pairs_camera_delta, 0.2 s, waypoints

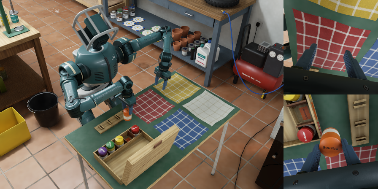R -84 93 1694, 0 75 66, -69 -48 55, 45. L 123 -61 1927, -15 84 53, 68 47 -56, 60. Base. Camera 1333, 0 -76 -65

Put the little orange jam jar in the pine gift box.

R: position x=+1 y=+24 z=-30 rotation rx=+0.0 ry=+0.1 rz=+0.0 grip=-10 | L: position x=+0 y=+0 z=+0 rotation rx=+0.0 ry=+0.1 rz=+0.1 | base forward=+0 left=+0 turn_left=+0.0
